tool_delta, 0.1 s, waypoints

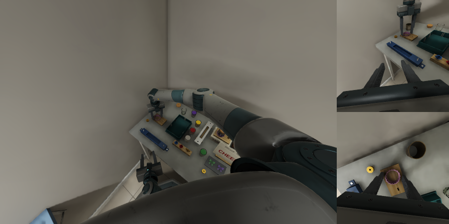R -94 789 552, 0 100 0, 92 0 38, 66. L -129 738 219, -23 58 78, 96 0 29, 60. Base. Camera 816, 0 79 61, 100 0 0

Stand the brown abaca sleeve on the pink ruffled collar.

R500500491500500501500 L500500499 B500500500
